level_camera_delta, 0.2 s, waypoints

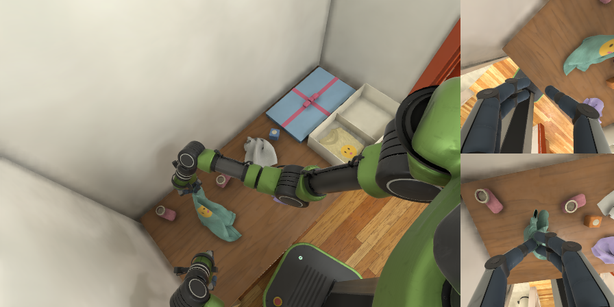R -304 1027 355, 0 100 1, 80 0 60, 0, tips 0 -9 145, 12 3 147, -12 3 146. L -207 963 52, 0 100 0, 6 0 100, 24, tips 0 21 145, 12 -20 146, -12 -20 146. Base. Camera 1257, -13 89 43, 99 15 0

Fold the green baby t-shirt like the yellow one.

R500505500t500523487i500482490m500483491 L500505500500500500501t500500500i500500500m500500500 B500500500
